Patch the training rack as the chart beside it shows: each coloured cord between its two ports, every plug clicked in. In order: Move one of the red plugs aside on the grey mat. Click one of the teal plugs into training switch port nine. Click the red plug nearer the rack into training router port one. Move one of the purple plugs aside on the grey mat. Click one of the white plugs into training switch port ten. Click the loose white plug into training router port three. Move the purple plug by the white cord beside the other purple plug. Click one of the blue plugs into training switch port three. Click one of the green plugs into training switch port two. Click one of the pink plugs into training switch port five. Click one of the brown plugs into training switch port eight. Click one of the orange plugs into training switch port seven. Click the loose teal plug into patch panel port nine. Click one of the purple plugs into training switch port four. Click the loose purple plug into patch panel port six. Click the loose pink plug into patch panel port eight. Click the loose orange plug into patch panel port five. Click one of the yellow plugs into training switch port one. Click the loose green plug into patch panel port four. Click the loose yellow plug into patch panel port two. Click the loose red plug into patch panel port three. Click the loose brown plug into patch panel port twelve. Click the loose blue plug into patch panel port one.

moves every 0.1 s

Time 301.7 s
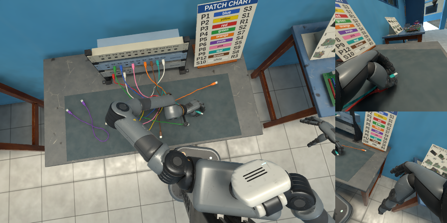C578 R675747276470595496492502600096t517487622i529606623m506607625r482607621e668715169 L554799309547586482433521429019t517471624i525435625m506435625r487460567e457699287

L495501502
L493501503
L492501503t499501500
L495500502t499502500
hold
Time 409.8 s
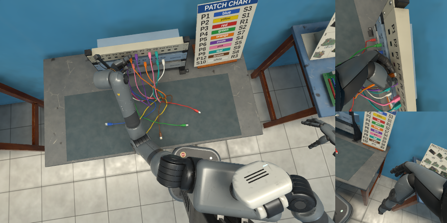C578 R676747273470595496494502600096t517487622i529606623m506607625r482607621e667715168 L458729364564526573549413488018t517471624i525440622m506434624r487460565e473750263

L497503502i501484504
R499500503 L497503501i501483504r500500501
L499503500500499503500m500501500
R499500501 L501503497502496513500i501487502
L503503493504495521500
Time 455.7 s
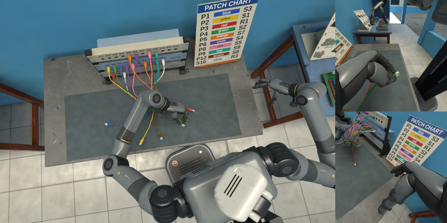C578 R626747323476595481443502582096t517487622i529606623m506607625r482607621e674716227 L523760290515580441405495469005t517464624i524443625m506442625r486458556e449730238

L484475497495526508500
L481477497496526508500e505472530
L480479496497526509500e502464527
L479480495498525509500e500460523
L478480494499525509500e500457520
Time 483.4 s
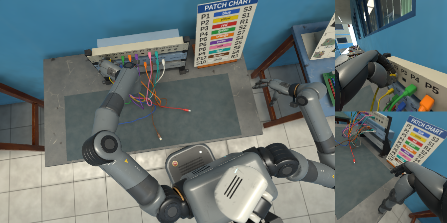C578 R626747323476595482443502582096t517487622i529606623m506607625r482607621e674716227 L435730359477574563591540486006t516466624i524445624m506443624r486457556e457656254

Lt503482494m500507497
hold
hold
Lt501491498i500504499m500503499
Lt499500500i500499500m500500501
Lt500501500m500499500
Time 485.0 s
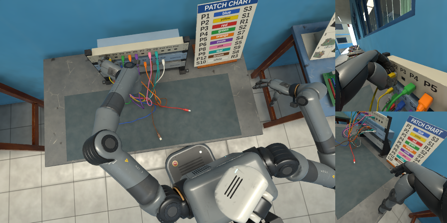C578 R627747323476595482443502582096t517487622i529606623m506607625r482607621e674716227 L436731359477574563591540486019t517472623i525439622m506435625r487460566e457656254

L498498501i501484504r500500501
L498500498505499499500i501484504
L498504493513498496500
L498507489518499494500
R499500501 L498509487519499493500i500499500
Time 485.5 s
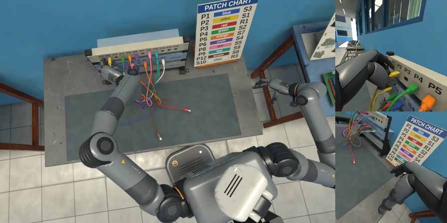C578 R627747323476595481443502582096t517487622i529606623m506607625r482607621e674716227 L435732356481562576593536494026t517471624i526423627m506435625r487460567e454657251

L499507487520498493500i499509499
L500506490520498493500i499511498
L501503495516499495500i499508498
L501502498510499497500i500504499
L500501500
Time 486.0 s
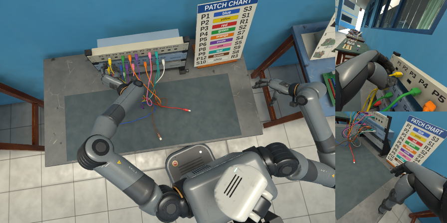C578 R626747323476595481443502582096t517487622i529606623m506607625r482607621e674716228 L436733353483540590596527506020t517471624i525434625m506435625r487460567e450663250

L500501501501500500500
hold
hold
hold
L502499498t500495500i500505500m500505500
L503499496
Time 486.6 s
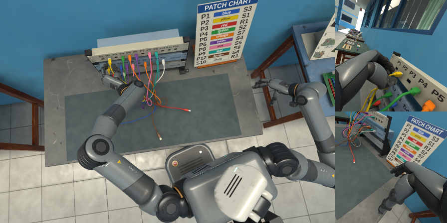C578 R626747323476595481443502582096t517487622i529606623m506607625r482607621e674716228 L436733353483540590596527506018t517470624i525436625m506436625r487460567e450663250

Lt500495500i500505500m500505500
Lt500495500i500505500m500505500
Lt500495500i500505500m500505500
R500500500 Lt500495500i499505500m500505500
L500500501t500495500i499506500m500505500
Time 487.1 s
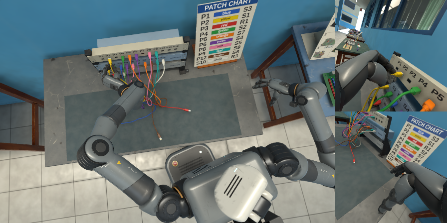C578 R626747323476595481443502582096t517487622i529606623m506607625r482607621e674716228 L436733352483540590596527506003t517463624i524443625m506445625r487460567e450663250

Lt500494500i500501500m500505500
Li500500499m500506500
L500501503t501496499i500502499m500503500
L499500504t501490497i499510498m500503498r500500499
L499500505r500500498
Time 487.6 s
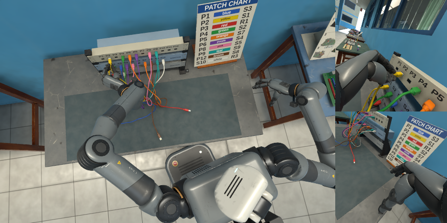C578 R626747323476595481443502582096t517487622i529606623m506607625r482607621e674716228 L436733352483540590596527506000t516461624i524444626m506451625r487460566e450663250

L499500509
L499501512t502489497
L498501515r500500499
L498502517
R500502503 L500503519
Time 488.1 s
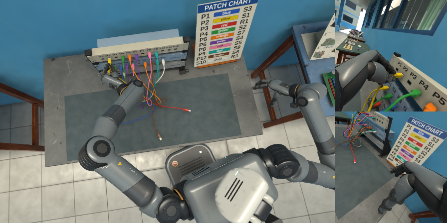C578 R626747322476595482443501582096t517487622i529606623m506607625r482607621e674716228 L435733353482540590596527507000t514462624i524446626m506451623r487460564e450664251

R500502504 L502503521
R500502505 L504503521
L504504519e507501509
L502504514
L500503511
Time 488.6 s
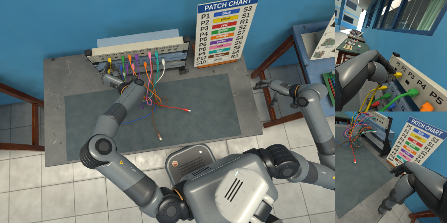C578 R627747322476595482443501582096t517487622i529606623m506607625r482607621e673715227 L436732354482539590596527507000t514461624i524446626m506451623r487460564e451663252

L500502510
L500502510
R499502504 L500503510
L499503509
hold
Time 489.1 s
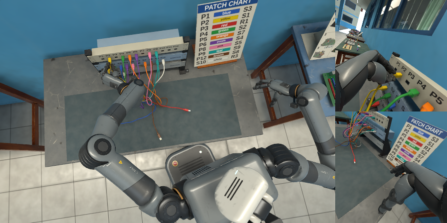C578 R627747322476595482443502582096t517487622i529606623m506607625r482607621e673715227 L436732354483540590596527507000t514461624i524446626m506451623r487460564e451663252

R499501504 L500503510
Lt503490497
Lt503495498i500503499m500497501
L501502509t502503499i501493500m500490501r500500502
L501502508t502509499i501494498m500486501r500500503
L501501506t502510499i501489499m500487500
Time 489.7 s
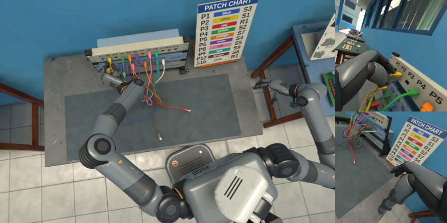C578 R627747323476595482443502582096t517487622i529606623m506607625r482607621e674715227 L436732354483540590596527506009t516467623i524443624m506440624r487460566e451663252

L502498498t501508500i501488500
R500501502 L503493488500499500500t500503500i501489501m500497500
L504488476499490498500i500495500
R499499499 L506484469498481496500i500501500
L507483470498477495500i500503500
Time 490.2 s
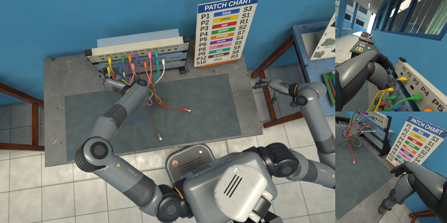C578 R626747323476595481444502583096t517487622i529606623m506607625r482607621e674715227 L438727344469542585594524523021t517472623i525433624m506435624r487460567e450659248

L508485473498474495500
L509488475498473494500
L511489475498473494500
L513492474499473494500
L515494474499474494500e516498515
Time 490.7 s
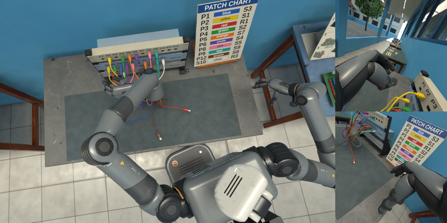C578 R626747323476595481443502582096t517487622i529606623m506607625r482607621e674715228 L442721329437549560574516565020t516472623i525435624m506435624r487460567e454657252

L517496474500473494500e521493516
R501500500 L519497476501473494500e523493517
L519499477501474495500e521495515
L518500476501473495500e519496512
L517500476502473494500e519493510
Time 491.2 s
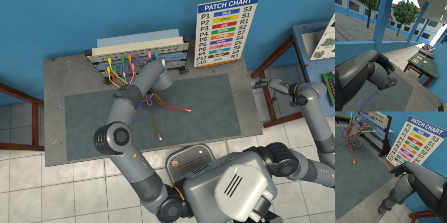C578 R626747323476595481443502582096t517487622i529606623m506607625r482607621e674716228 L451720314420555526536509593020t516472623i525435624m506435624r487460567e465654260

L516500476503473494500e519490507
L517500476504473495500e518490505
L517500476504473496500e514492503
L518500477504473496500e509494501
L518502478504473496500e503497500
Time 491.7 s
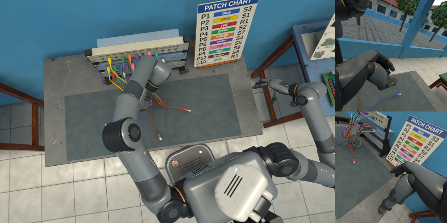C578 R627747323476595481443502582096t517487622i529606623m506607625r482607621e674716228 L461720300421560490488501599020t516472623i525435624m506435624r487460567e473649262

L520504480504473496500e499500500
L522506483505473497500
L525509489505473498500
L526511495505473498500
L526513500505472498500
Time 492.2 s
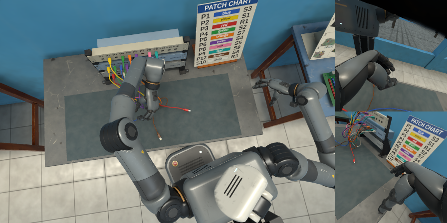C578 R626747323476595481443502582096t517487622i529606623m506607625r482607621e674716228 L474724293435565460443493582020t516472623i525435624m506435624r487460567e470652262

L525514505505472499500
L524516509505473500500
L524516511506473500500
L524516511506473501500e489515501
L523515511505473501500e485517498
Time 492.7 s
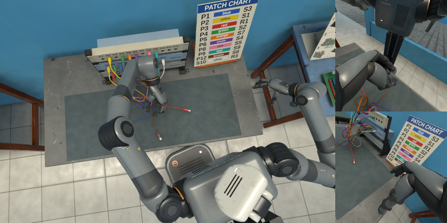C578 R626747323476595481443502582096t517487622i529606623m506607625r482607621e674716227 L488733297459569440411485543020t516472623i525435624m506435624r487460567e467660264

L523516512505473502500e486515497
L522516512505473502500e486513495
L523515511504473502500e485512493
L523515511504472503500
L523515512504472504500
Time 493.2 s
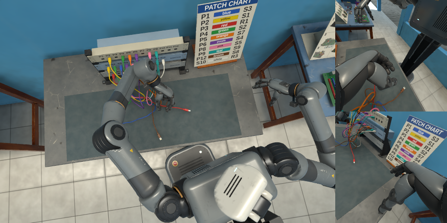C578 R626747323476595481443502582096t517487622i529606623m506607625r482607621e674716228 L501740302484572432402478500020t516472623i525435624m506435624r487460567e460666262

L523516511504473504500
L524517511503473504500
L525517511503473503500
L526522512503473501500
L526527512505473499500
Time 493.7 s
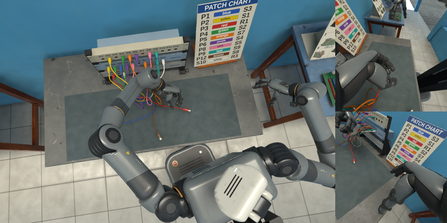C578 R626747323476595481443502582096t517487622i529606623m506607625r482607621e674716228 L517752309515576436418473449020t516472623i525435624m506435624r487460567e456667259

L522534511508476494500
L516539509511479488500
L508542506514483484500
L502543503516486483500
L499543501517487483500
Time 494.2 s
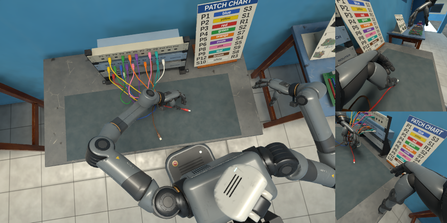C578 R626747323476595481443502582096t517487622i529606623m506607625r482607621e674716228 L525772313552578464437506423020t516471623i525435624m506435624r487460567e444689251

L498542500517488485500
L497537500513491490500
L498532500508494494500
L500521501504496497500
L500512501
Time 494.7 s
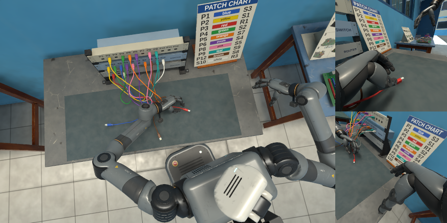C578 R626747323476595481443502582096t517487622i529606623m506607625r482607621e674716228 L525787315566574484449528419020t516471623i525435624m506435624r487460567e442716238

hold
L500501500500500499500
hold
hold
L507503499501502501500
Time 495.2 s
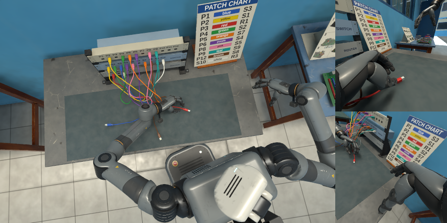C578 R626747323476595481443502582096t517487622i529606623m506607625r482607621e674716228 L525788315566573484449529419020t516472623i525435624m506435624r487460567e442717238

L514507499501504501500
L519512499500506501500
L519516499500507502500
L514518499501505502500
L507516499
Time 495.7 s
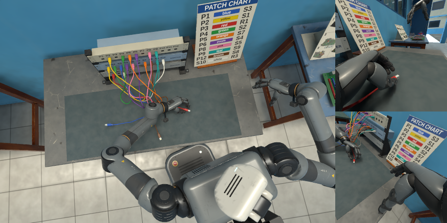C578 R627747323476595481443502582096t517487622i529606623m506607625r482607621e674716228 L534796314563575479441528424020t516472623i525435624m506435624r487460567e448721244

R500500499 L502513499500501500500
L500508499
hold
hold
L501502500
hold
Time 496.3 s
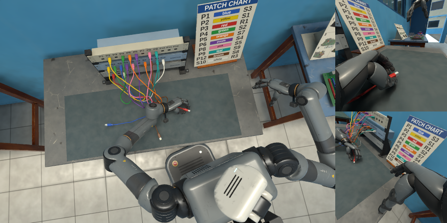C578 R626747323476595481443502582096t517487622i529606623m506607625r482607621e674716227 L534798314563575479441528425019t518470623i525435624m506435624r487460567e449723245

Lt499502501
L500501499t498502501
L500500497
L499499495
L498499494t499504501
L498498494
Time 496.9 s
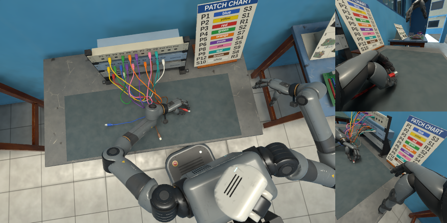C578 R627747323476595481443502582096t517487622i529606623m506607625r482607621e674716227 L533798312563575479440528425020t516471624i525435624m506435624r487460567e448723243

L498498494t499504500
L498498495t500502500
L499499497t501499499
L500500500
L500502503
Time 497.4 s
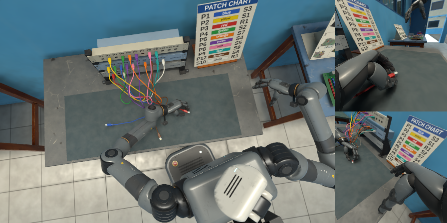C578 R627747323476595481443502582096t517487622i529606623m506607625r482607621e674716227 L533797310563575479441528425021t517472623i525435624m506435624r487460567e447722242

L500504503t500499500
L500504502
L500503501
hold
hold
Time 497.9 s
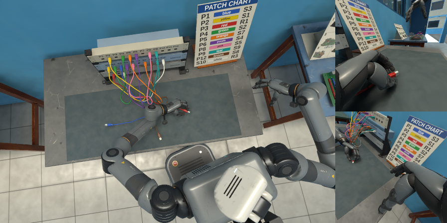C578 R626747323476595481443502582096t517487622i529606623m506607625r482607621e674716227 L533798311563575479441528425020t518471623i525435624m506435624r487460567e448723243

L501503502t498499500i500501500m500502500
L501503503t498496500i500504500m500505500
L501503503t498496500
Lt498496500i500504500m500505500
L500503502t497496500i500504500m500505500
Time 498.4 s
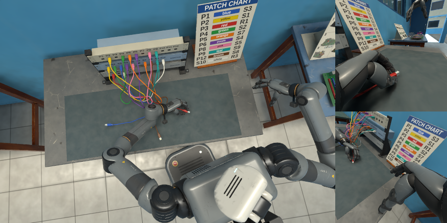C578 R626747323476595481443502582096t517487622i529606623m506607625r482607621e674716227 L533799312563575478440528425012t520468624i525439624m506441625r487460567e448723243

L500503501t497496500i500504500m500505500
Lt497495500i500504500m500505500
Lt498500500i500504500m500500499
Li500504500m500500499
Lt498498499i500502500m500501499
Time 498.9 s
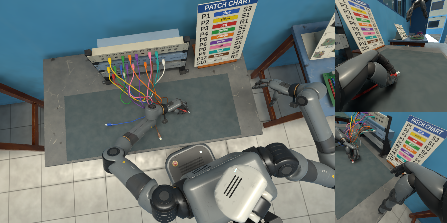C578 R627747323476595481443502582096t517487622i529606623m506607625r482607621e674716227 L533799312563575479441529425007t519466624i524443625m506442625r487460567e448723243

Lt499492498i500503499m500505499r500500499
Lt500485495i500506497m500508497r500500497
L500502500t500481494i499508497m500510496
L500493499i499508497r500500497
L499482499499498501500r500500497
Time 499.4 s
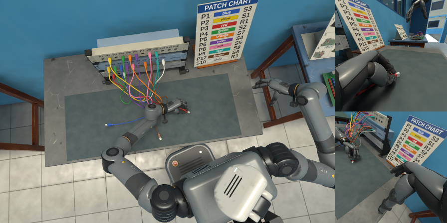C578 R627747323476595481443502582096t517487622i529606623m506607625r482607621e674716227 L533797312563575479441528424004t518463623i524444625m506442625r487460563e448723243

L498472499495492502500t501487495i499507497r500500497
L496467497490485503500t501489496i500506497m500510495r500500497
L495468496486481503500t501487496i499507497r500500497
L494471495485480502500t501485495m500511495
L493473495485479501500t500485495r500499498
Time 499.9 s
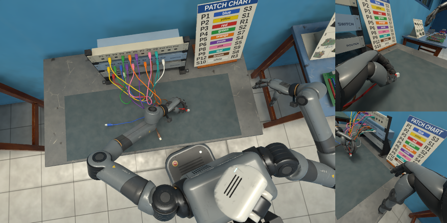C578 R627747323476595481443502582096t517487622i529606623m506607625r482607621e674716227 L530780310565574482466506406002t519463623i524447623m506442625r487460559e439707239

L492474495485479500500t500485494m500511494r500499498
L493473494485479498500i500503499m500512494
L493473494485479497500
L493474495485479496500r500499499
L492474496485479495500
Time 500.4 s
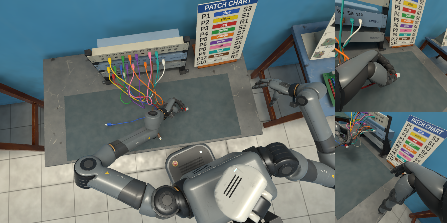C578 R627747323476595481443502582096t517487622i529606623m506607625r482607621e674716227 L526766308574566489505478403001t519462623i524447623m506442625r487458557e435690233

L489475497485479494500
L487477498486479493500
L484480498487480492500
L481482497487480491500
L478485498488479489500t499491497i500501500m500510495r500499500
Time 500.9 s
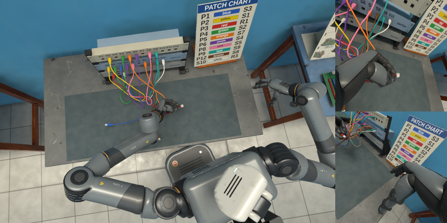C578 R627747323476595481443502582096t517487622i529606623m506607625r482607621e674716227 L518754307584553505536451420001t519462623i524447623m506442625r486458556e434677225

L477489499489479488500e497491478
L476492499490479488500e498494479
L475492499491479487500
L475493500492479486500
L475493501493479486500
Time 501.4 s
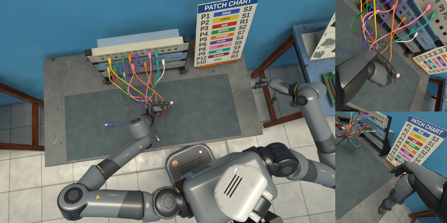C578 R627747323476595481443502582096t517487622i529606623m506607625r482607621e674716227 L505749308588535533548429449002t518463623i524447623m506442625r486457556e432675212

L475493502494479486500
L476493503496480486500e498512475
L481494503498483488500e498522476
L485495503498486490500e498527478
L487495503499488491500e499527480
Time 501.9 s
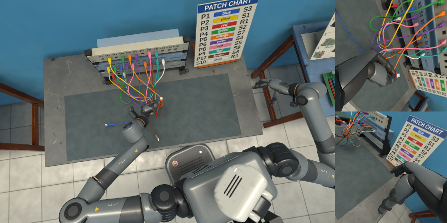C578 R626747323476595481443502582096t517487622i529606623m506607625r482607621e674716227 L494745311579519558543415469002t518463623i524447623m506442625r486457556e431684199

L488496503500489492500t499489497m500511495e500530481
Re500500500 L488495503500489492500t499490497i500499500e503536480
L488494503500489491500e505541480
L487494503501489491500t499489496i500501500m500511494e508544481
L478489507501490493500t499490497i500501500e507532485
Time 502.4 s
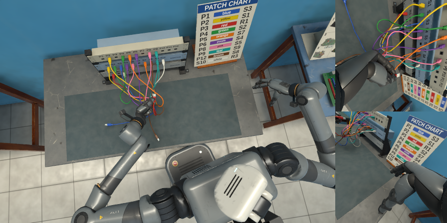C578 R627747323476595481443502582096t517487622i529606623m506607625r482607621e674716227 L486742314568507573535409477002t518463624i524446624m506442625r486457556e433703189

L466482513501493495500t499489496e504515493
L459479517500496498500t499490497e501505502
L457478519500498499500t499488496i500502499e497493506
L456478522t499490497i500501500e495489513
L457480526t499489496e496499521
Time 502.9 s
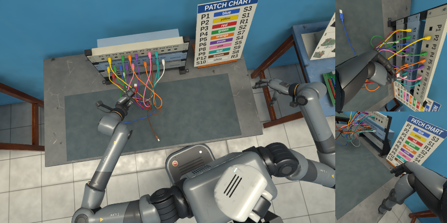C578 R626747323476595481443502582096t517487622i529606623m506607625r482607621e674716227 L463731324563505577533408479002t518463624i524446624m506443625r486457556e433704190

L460485532t499490497e497508529
L463490537t499489496i500501499
L466496540500500500500t499487496i500502499m500511494
L470503542t500485495i500503499m500512494
L479507538m500513493
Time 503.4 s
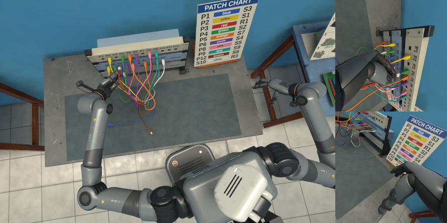C578 R626747323476595481443502582096t517487622i529606623m506607625r482607621e674716227 L445728345564504576533408478002t519463624i524446624m506443625r486457556e433711210

L488510532i500504498
L494508522t500483494i500506498m500510496
L497504513
L498500507
L499499505
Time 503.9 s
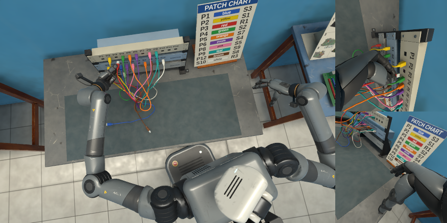C578 R626747323476595482443502582096t517487622i529606623m506607625r482607621e674716227 L443732353564505577533408479001t518462623i524448624m506442626r486457556e435714221

hold
hold
hold
hold
hold
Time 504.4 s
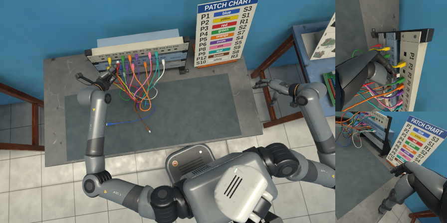C578 R626747323476595481443502582096t517487622i529606623m506607625r482607621e674716227 L443732353564505577533408479001t518462623i524448624m506441626r486457556e435714221

hold
hold
hold
hold
hold
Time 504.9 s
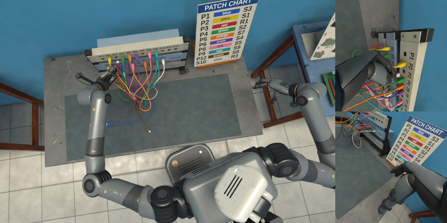C578 R626747323476595481443502582096t517487622i529606623m506607625r482607621e674716227 L443732353564505577533408479000t518462623i524448624m506441626r486457556e435714221

hold
hold
L501497503501493503500
L502497503501487506500
L504496503502484507500
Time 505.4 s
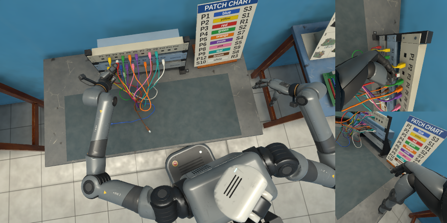C578 R626747323476595481443502582096t517487622i529606623m506607625r482607621e674716227 L443732354553508584540410484000t518462623i524448624m506441626r486457556e435714219

L504496503502484507500
L504496503502485506500
L504495504501485506500e508519507
L503495506501490504500e509519510
L501496507e508514509
